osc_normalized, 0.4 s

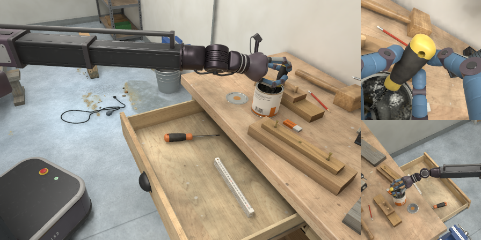R 545 -1006 983, 63 -72 -28, -73 -68 8, 24, tips 0 -30 146, 13 6 146, -14 6 146. Camera -313 -1101 1406, 69 39 -61, 49 -87 0

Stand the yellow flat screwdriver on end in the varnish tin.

[0.004, -0.009, -0.012, 0.012, 0.020, -0.001, 0.87, 0.000, 0.000, 0.000, 0.000, 0.000, 0.000, 0.000, 0.000, 0.000]
